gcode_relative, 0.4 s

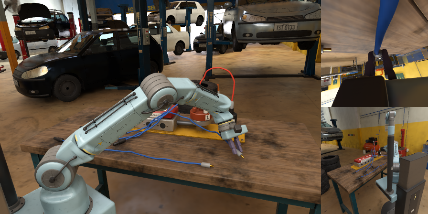R 582 -388 52, -18 -49 -85, 89 -44 7, 15. Base. Camera -201 -666 529, 72 61 -33, 63 -78 -5

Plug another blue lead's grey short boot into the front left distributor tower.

G91 G1 X21.8 Y51.5 Z39.6 A11.5 B-9.2 C-6.9 S0.5
